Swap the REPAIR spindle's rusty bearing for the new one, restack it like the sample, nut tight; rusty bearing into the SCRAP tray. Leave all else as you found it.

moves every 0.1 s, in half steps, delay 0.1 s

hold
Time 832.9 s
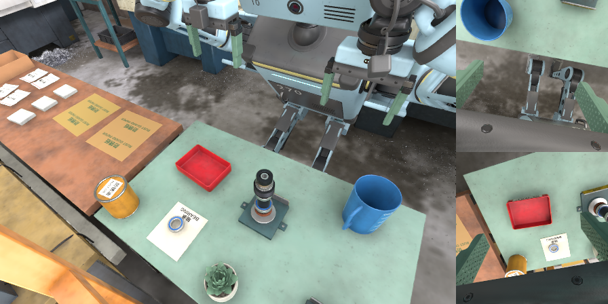C548 R483568391500600500580500440110e440549443 L553579350499600499419500559110e615562324

E501505
E503516
E504523
hold
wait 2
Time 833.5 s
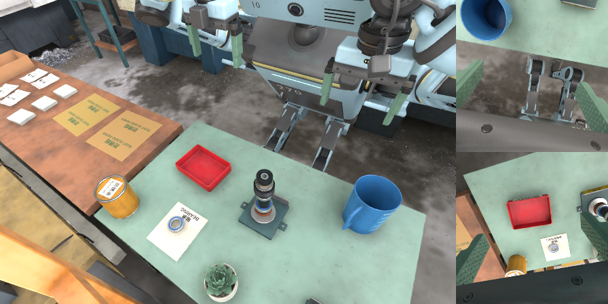C548 R483568391500600500580500440110e440549443 L553579350499600499419500559110e615562324

hold
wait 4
B500504500
B500510500
B500517500
B500523500
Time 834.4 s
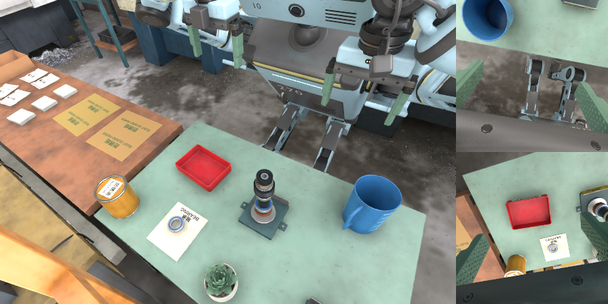C548 R485568391501600500580499440110e442549442 L554579350500600499419500559110e617562323

B500528500
B500531500
B500533500
B500534500
B500533500
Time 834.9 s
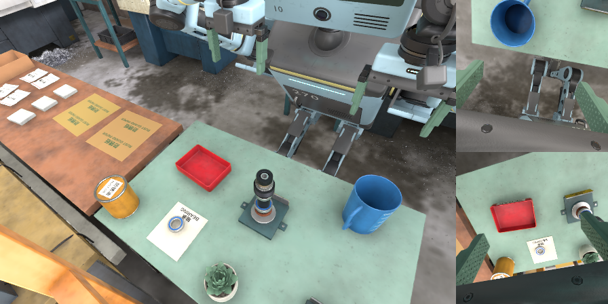C548 R497568381500600500580500440110e454549433 L567579340499600499419500559110e629562314

B500529500
B500525500
B500520499
B500513499
B500506500
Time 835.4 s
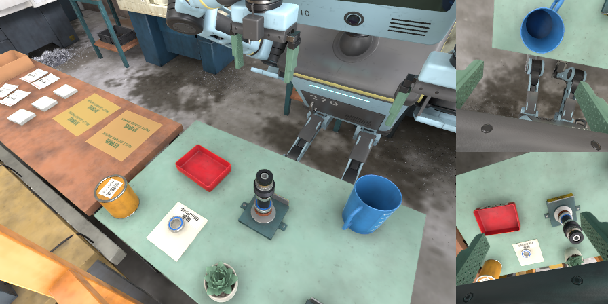C548 R510568372500600500580500440110e466549424 L579579331499600499419500559110e641562305

hold
hold
hold
hold
R500506490500522500460
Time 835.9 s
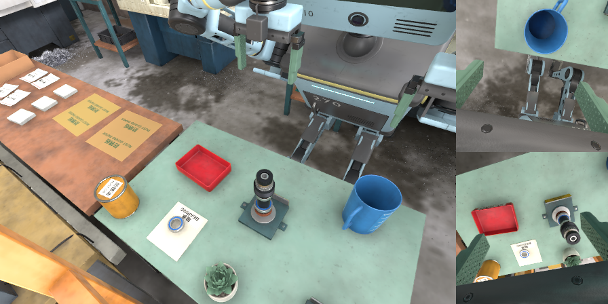C548 R510568372500600500580500440110e468549423 L580579331499600499419500559110e642562304

R498514480500548500460
R496522466500572500465
R496526456500590500500e514486495
R497530453500598500500e517482493
R498530455500600500500e511500480
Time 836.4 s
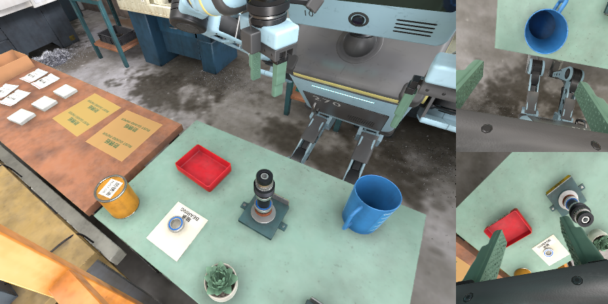C548 R510572365500600500541500409065e470548422 L580579331499600499419500559110e642562304

R495530455498602501500e509508474
R494530453498602501500e512504475
R497528453498600501500e510508473
R498528455500600500500
R495530455500600500500
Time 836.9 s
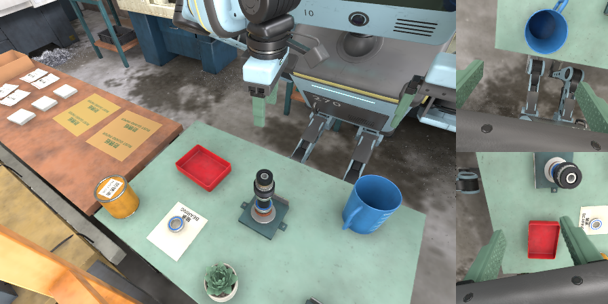C548 R509580352500600500450500413065e473548416 L580579331499600499419500559110e642561304

R495528455498600501500e512512472
R498528455498600501500
R498530455500602500500
R495530455498602501500e518508473
R496528456498598501500e515516470
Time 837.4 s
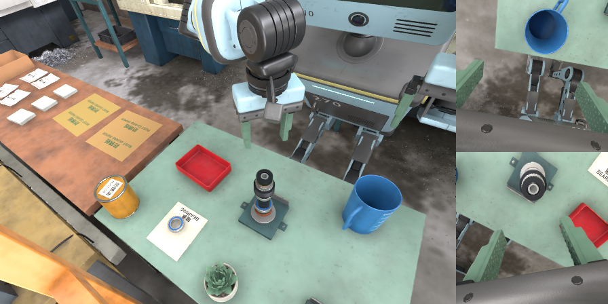C548 R508588340500600501401500490065e477550408 L580579331499600499419500559110e642562304

R496524463497580500500
R499518474499558498500
R498508487500532500500
R499502496
hold
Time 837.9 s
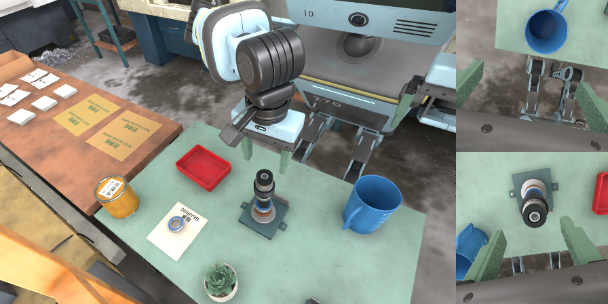C548 R507593332500600500414500552065e481553402 L580579331499600499419500559110e642562304

hold
R501504502500520500492
R501508502500544500500
R500512503500570500500
R501516504500590500500
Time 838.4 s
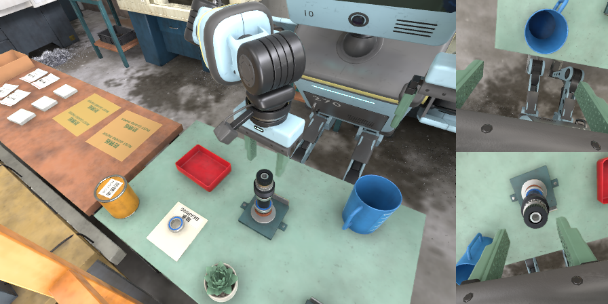C548 R507595332500600500428500570057e481552403 L580579331499600499419500559110e642562304

R501520504500600500500e496498505
R501520504500602500500e492504503
R500520503500602500500e490510503
R501518504500602500500e495502503
R501518504500602500500e499494508
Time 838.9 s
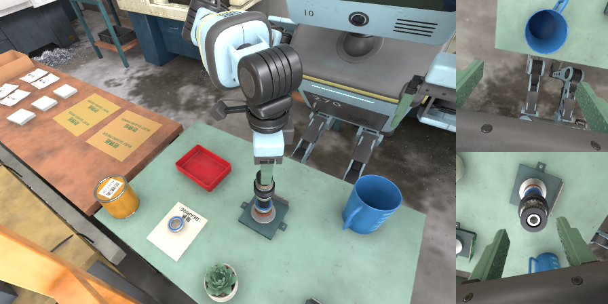C548 R507600333500600500514500599057e480552404 L580579331499600499419500559110e642562304

R501516504500600500500e503488508
R500514503500580500500e497502502
R501512502500558500500e492512499
R500506500500532500500
hold
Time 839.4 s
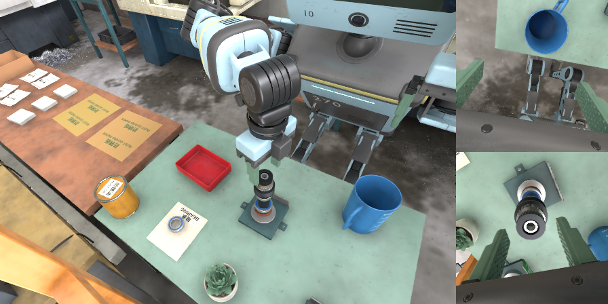C548 R507604334500600500576500565057e479552405 L580579331499600499419500559110e642562304

hold
hold
R500510500
R500520500
R497524500
R499522498
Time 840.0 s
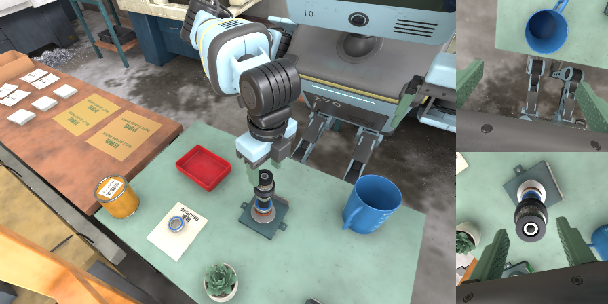C548 R507606334500600500577500564057e478553404 L580579331499600499419500559110e642562304

R499514498
R500504500
hold
R500498500500500500486
hold
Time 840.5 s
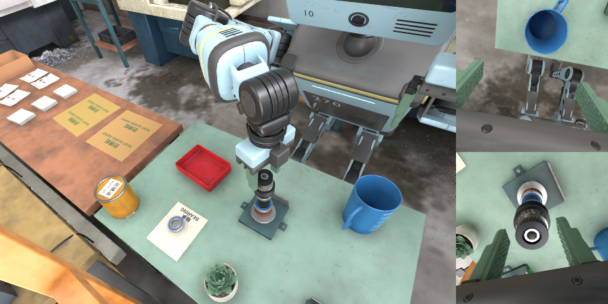C548 R507609334500600500577500564057e478554404 L580579331499600499419500559110e642562304

hold
hold
R500500500500500500460
R500500500500500500460
R500500500500500500490
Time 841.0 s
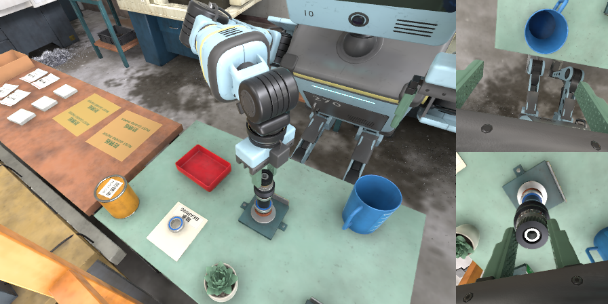C548 R507609334500600500577500564035e478554404 L580579331499600499419500559110e642562304

R500500500500500500490
R500500500500500500490
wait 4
R500500500500450500500
R500500500500400500500
R500500500500380500500e482540488
R500500500500380500500
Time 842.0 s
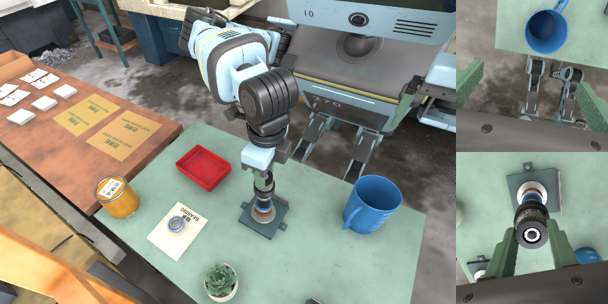C548 R507609333500600500540500592035e476556404 L580579331499600499419500559110e642562304

R500500500500382500500
R501500502500382500500
R501500502500380500500
R501500502500380500500
R501500502500384500500e498510497
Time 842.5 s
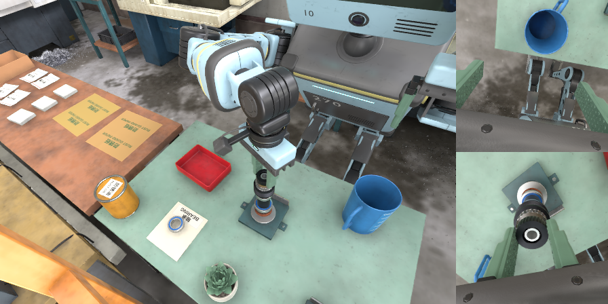C548 R507608333500600500435500576035e473565401 L580579330499600499419500559110e642562304

R501500502500390500500
R501500502500388500500
R501500502500384500500e498510497
R501500502500382500500
R501500502500382500500
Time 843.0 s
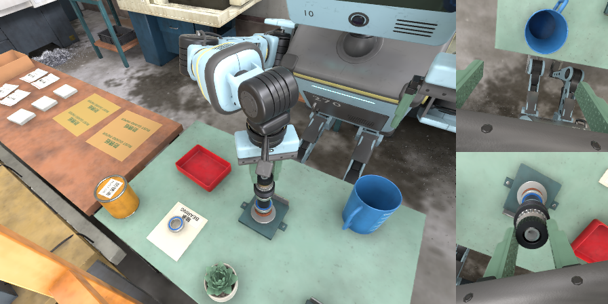C548 R507608333500600500402500480035e472568400 L580579331499600499419500559110e642562304

R501500502500380500500
R501500502500380500500
R501500502500380500500
R500500500500382500500e500506497
R500500500500382500500
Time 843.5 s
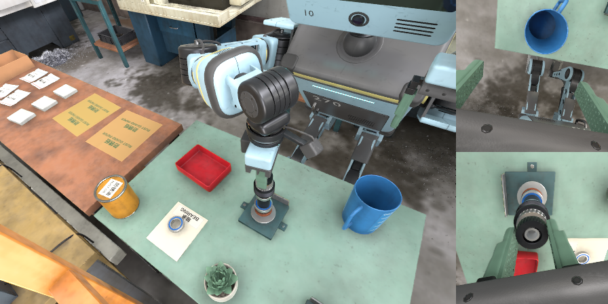C548 R507608333500600500475500403035e472573399 L580579330499600499419500559110e642562304

R500500500500380500500
R500500500500380500500
R500500500500380500500
R500500500500380500500
R500500500500382500500
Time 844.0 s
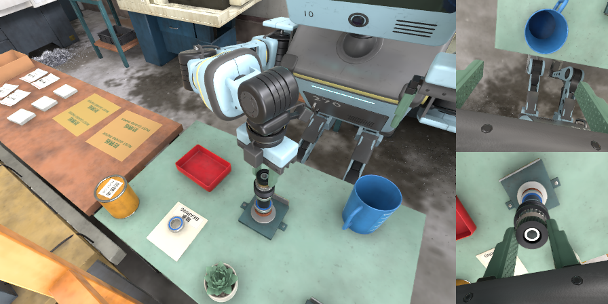C548 R507608334500600500576500435035e472576397 L580579331499600499419500559110e642562304

R500500500500382500500e500506497
R500500500500384500500
R500500500500420500500
R500500500500468500500
hold
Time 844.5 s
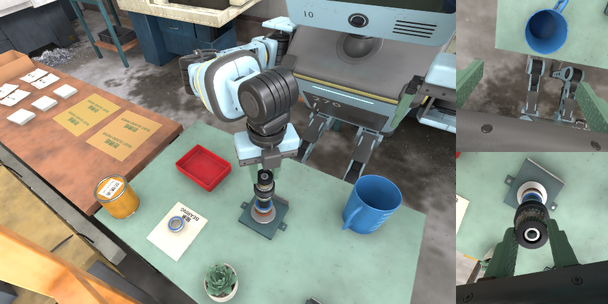C548 R507608334500600500598500519035e472578397 L580579331499600499419500559110e642562304

hold
R500500500500500500510
Re499488506
hold
hold
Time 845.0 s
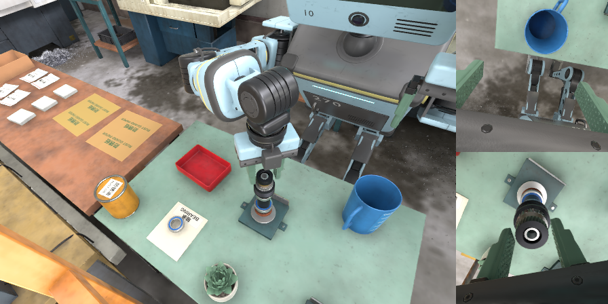C548 R507608333500600500598500520045e472577397 L580579331499600499419500559110e642562304

R500502500500518500500
R500500500500562500500
R500498500500600500500
R500498500498614501500e497486507
R500500500500616500500
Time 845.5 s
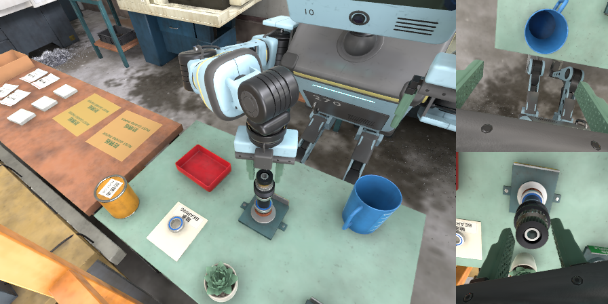C548 R507608334500600500595500468045e472576397 L580579331499600499419500559110e643561304

R500500500500616500500
R500500500500616500500e500484507
R500500500500616500500
R500500500500616500500
R500500500499616498500
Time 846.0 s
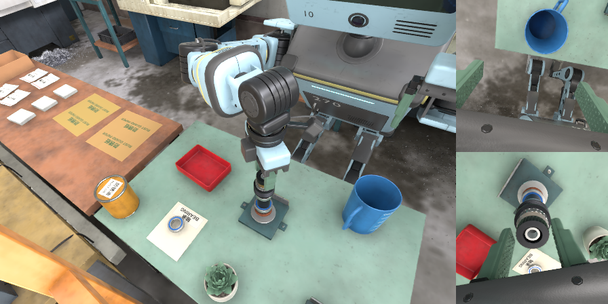C548 R507608334500600500516500401045e472572399 L580579331499600499419500559110e642562304

R500500500500616500500
R500500500500616500500e503480505
R500500500500616500500
R498500501500616500500
R500500500500616500500
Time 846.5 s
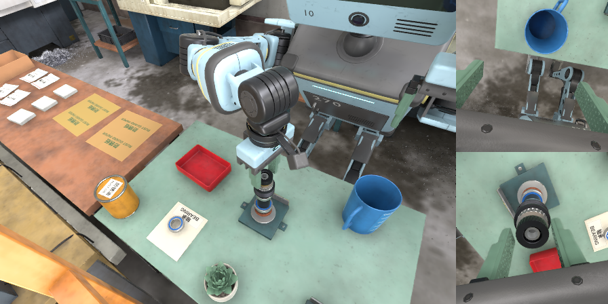C548 R507608334500600500420500440045e473568400 L580579331499600499419500559110e642562304

R500500500498616501500
R500500500498616501500e505478507
R500500500500616500500
R500500500500616500500
R500500500500616500500
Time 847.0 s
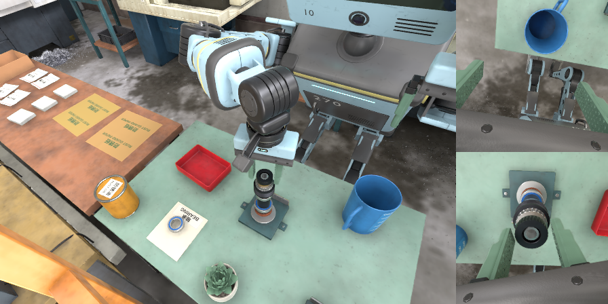C548 R507608334500600500410500543045e473563402 L580579331499600499419500559110e642561304

R500500500500616500500e510474507
R500498500500616500500
R500498500500616500500
R500500500500616500500
R500500500500616500500
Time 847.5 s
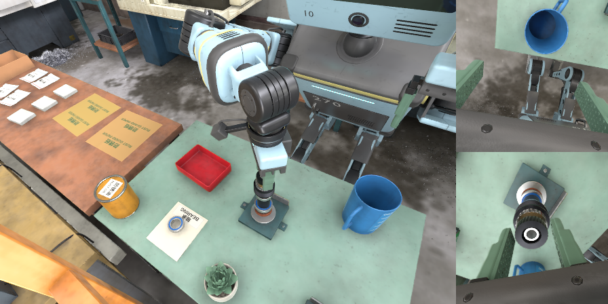C548 R507608334500600500496500600045e476557403 L580579331499600499419500559110e642562304

R500500500500616500500
R500500500500604500500e515474507
R500500500500574500500
R500500500500542500460
R500500500500518500460
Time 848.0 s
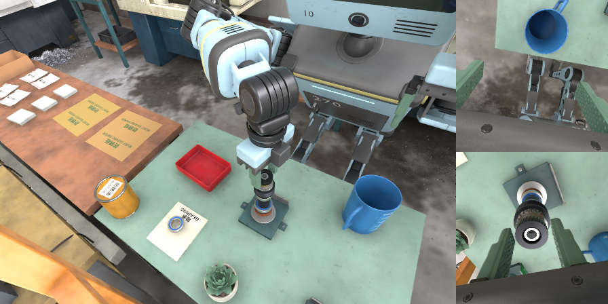C548 R507608334500600500574500567045e479552405 L580579331499600499419500559110e642562304

R500500500500504500460
R500500500500500500490
R500500500500480500490
R502500499500434500490e482528495
R500500500500400500500
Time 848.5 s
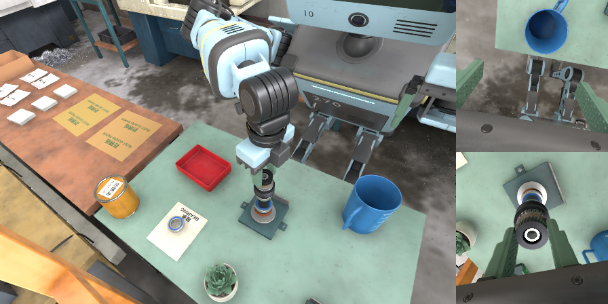C548 R507608334500600500569500572035e479552405 L580579331499600499419500559110e642562304

R500500500500392500500
R502500499500394500500
R503500500500390500500e493514497
R501500502500384500500
R501500502500380500500
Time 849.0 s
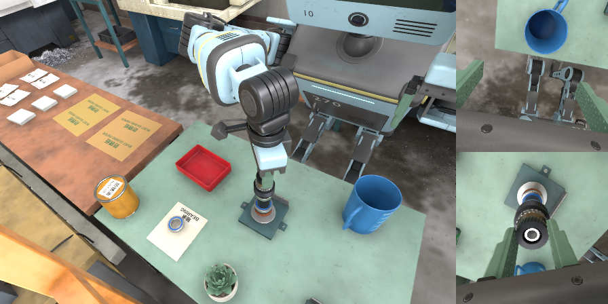C548 R507608333500600500475500597035e475559403 L580579330499600499419500559110e642562304

R501500502502380499500
R501500502502382499500
R501500502500380500500
R501500502500380500500e495516496
R501500502500380500500
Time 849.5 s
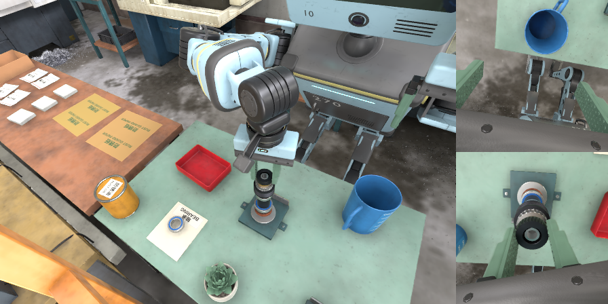C548 R507608333500600500402500520035e473565401 L580579330499600499419500559110e642562304

R500500503501382502500
R500500503501382502500
R500500503501380502500
R500500503501380502500e501508494
R500500503501380502500
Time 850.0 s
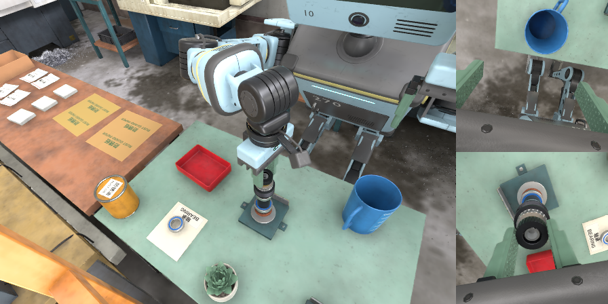C548 R507608333500600500439500421035e472570400 L580579330499600499419500559110e642562304

R498500501501382502500
R498498501500380500500
R498498501500380500500
R498498501498382501500
R498498501498382501500e499506498
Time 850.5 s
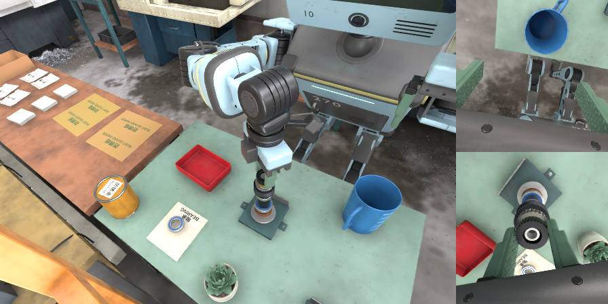C548 R507608334500600500545500410035e472574398 L580579331499600499419500559110e642562304

R498498501500382500500
R500498500500380500500
R500498500498380501500
R500498500500388500500
R500498500500430500500
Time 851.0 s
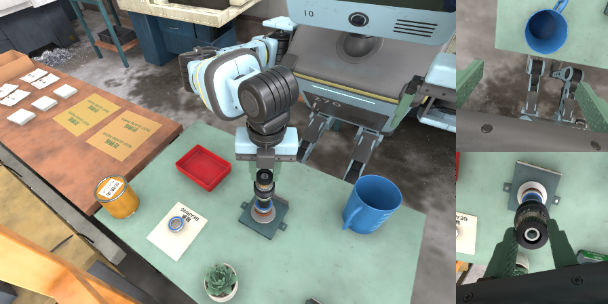C548 R507608334500600500600500500035e472577397 L580579331499600499419500559110e642562304

hold
R500498500500496500500
hold
hold
R500498500500500500510
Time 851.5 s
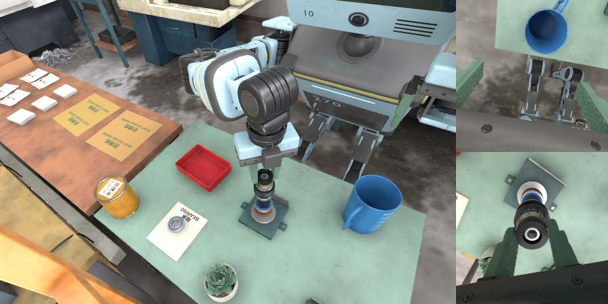C548 R507608334500600500598500520035e472578397 L580579331499600499419500559110e642562304

Re499488506
R500500500
hold
R500502500500508500500e498488504
R500500500500548500500e500478510
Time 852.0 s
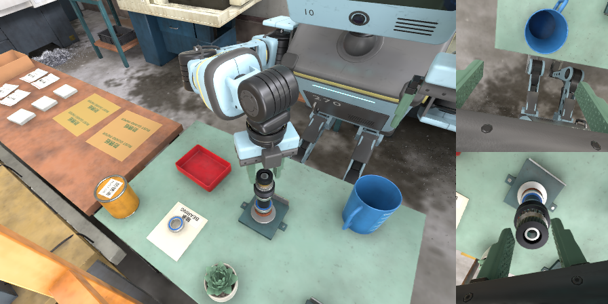C548 R507608334500600500598500520045e472576397 L580579331499600499419500559110e643561304

R500498500500592500500
R500498500500612500500
R500500500500616500500
R500502500500616500500e500484507
R500500500500616500500
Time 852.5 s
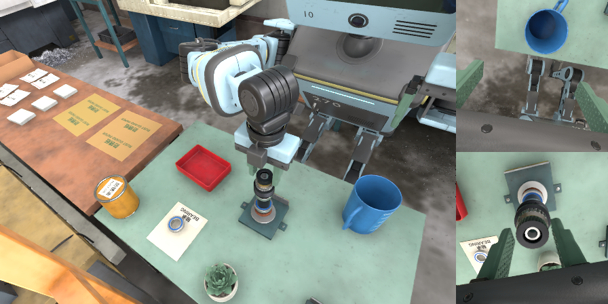C548 R507608334500600500577500436045e472572399 L580579331499600499419500559110e642562304

R500500500500616500500
R500502500500616500500
R500500500498616501500e501482509
R500498500498616501500
R500498500499612498500
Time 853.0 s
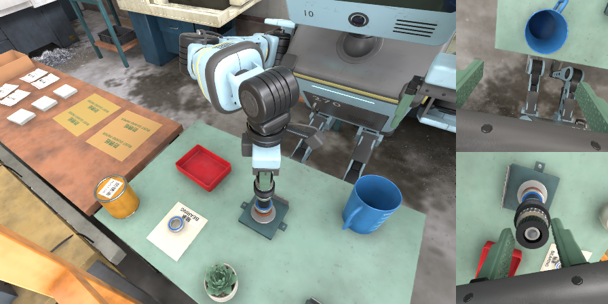C548 R507608334499600500480500402045e473568400 L580579330499600499419500559110e642562304

R500500500499608498500
R500500500500610500500
R500500500500612500500
R500500500500616500500
R500500500500616500500
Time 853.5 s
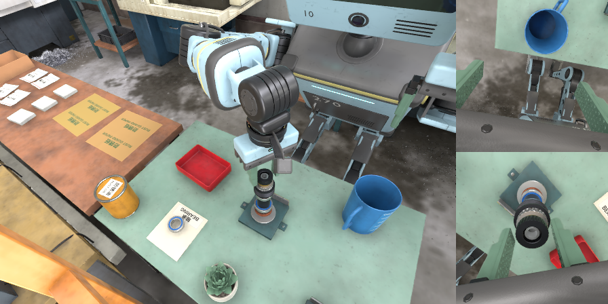C548 R507608334500600500405500468045e473564402 L580579331499600499419500559110e642562304

R500500500500616500500
R500500500500616500500
R500500500500616500500e510474507
R500500500500616500500
R500500500500616500500
